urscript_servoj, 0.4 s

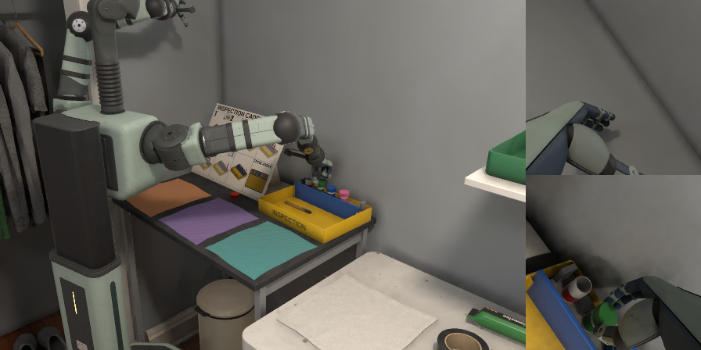R joints 117 61 48 89 40 10 -54, 578 -411 83, 2 0 -100, 99 -16 2, 25, tips 12 21 104, 20 59 105, 5 59 105, -8 37 47. L joints 169 2 52 78 76 8 9, 546 137 630, 79 18 -58, -44 -49 -75, 80, tips 12 7 104, 18 -85 106, 3 -86 105, -11 -86 102. Torso joints 733. Base. Camera -872 -1075 757, 79 49 -38, 53 -85 0
servoj([2.0345, 1.0629, 0.8338, 1.5497, 0.7005, 0.1673, -0.9473]) # right
rq_move(174) # right
set_thumb([0.012, 0.021, 0.104]) # right
set_index([0.020, 0.059, 0.105]) # right
set_middle([0.005, 0.059, 0.105]) # right
set_ring([-0.008, 0.037, 0.047]) # right
servoj([2.9447, 0.0374, 0.8989, 1.3537, 1.3264, 0.1348, 0.1592]) # left
rq_move(3) # left
set_thumb([0.012, 0.007, 0.104]) # left
set_index([0.018, -0.085, 0.106]) # left
set_middle([0.003, -0.086, 0.105]) # left
set_ring([-0.011, -0.086, 0.102]) # left
set_torso([0.733])
set_base([0.000, 0.000, 0.0000])

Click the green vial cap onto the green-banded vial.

servoj([2.0236, 1.0623, 0.8300, 1.5461, 0.6867, 0.1691, -0.9491]) # right
rq_move(222) # right
set_thumb([0.014, 0.047, 0.094]) # right
set_index([0.018, 0.044, 0.101]) # right
set_middle([0.005, 0.047, 0.101]) # right
servoj([2.9429, 0.0355, 0.8983, 1.3508, 1.3256, 0.1346, 0.1583]) # left
set_index([0.018, -0.085, 0.105]) # left
set_ring([-0.011, -0.087, 0.102]) # left
set_base([0.000, 0.000, 0.0002])
